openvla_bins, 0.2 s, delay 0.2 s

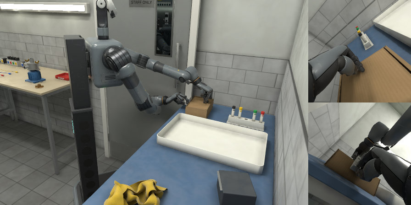R 224 2 1555, 83 52 -18, 39 -79 -48, 0, tips 17 41 121, 24 54 124, 6 54 123, -14 43 57. L 344 -4 1487, 9 94 32, -92 -4 38, 0, tips 12 -55 117, 23 -35 118, 6 -48 66, -14 -43 56. Base. Camera 639, 2 -92 -38

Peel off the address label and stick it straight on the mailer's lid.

122 125 130 128 128 128 0 128 128 128 128 128 128 128 128 128 128 128 128 128 128 128 128 128 128 0 128 128 128 128 128 128 128 128 128 128 128 128 128 128 128
